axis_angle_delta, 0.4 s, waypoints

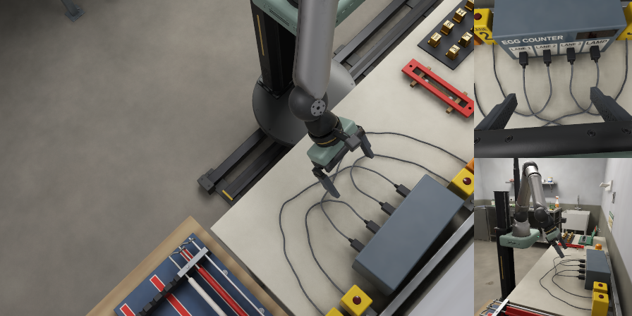R 479 -346 114, 55 3 -84, 7 -100 1, 110. Camera 681 -697 1204, -35 17 -92, 68 72 -13

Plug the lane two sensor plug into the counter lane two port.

done
